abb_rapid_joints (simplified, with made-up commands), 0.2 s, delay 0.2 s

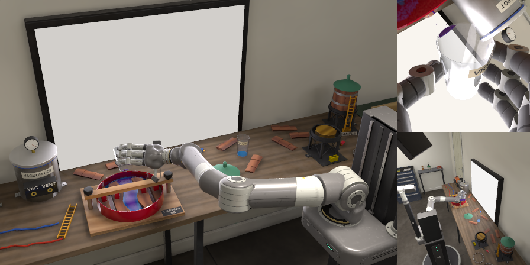R joints 5 82 -76 94 6 -66 52, 644 -627 163, 76 -62 -20, 56 47 68, 49, tips 0 -37 176, 30 35 178, 0 35 178, -30 31 178. Torso joints 679. Base. Camera 1022 939 1226, -35 -78 -51, -91 41 1
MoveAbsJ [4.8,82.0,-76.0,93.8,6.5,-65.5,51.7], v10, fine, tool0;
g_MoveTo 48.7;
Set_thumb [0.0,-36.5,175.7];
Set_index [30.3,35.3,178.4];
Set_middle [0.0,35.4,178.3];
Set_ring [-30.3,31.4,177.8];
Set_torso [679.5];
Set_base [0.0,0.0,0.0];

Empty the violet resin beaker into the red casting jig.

MoveAbsJ [5.1,81.8,-75.9,93.8,6.6,-66.4,51.7], v10, fine, tool0;
g_MoveTo 34.1;
Set_thumb [0.0,-27.2,173.5];
Set_index [30.3,30.3,177.7];
Set_middle [0.0,29.3,176.9];
Set_ring [-30.3,28.9,177.5];
Set_base [0.1,0.0,0.0];
